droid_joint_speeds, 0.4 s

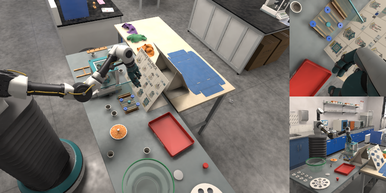R joints 43 49 68 19 -105 -74, 397 -685 307, -35 -71 -61, 58 35 -74, 26, tips 15 26 124, 23 67 125, 6 67 125, -10 40 66, -22 39 60. Torso joints 443. Base. Camera -348 -898 1123, 63 14 -76, 29 -95 6

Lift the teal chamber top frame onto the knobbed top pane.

[0.00, -0.01, 0.02, -0.01, -0.02, 0.01, 0.73, 0.000, 0.000, 0.000, 0.000, 0.000, 0.000, 0.000, 0.000, 0.000, 0.000, 0.000, 0.000, 0.000, 0.000, 0.000, 0.000, 0.045, 0.052, -0.058]
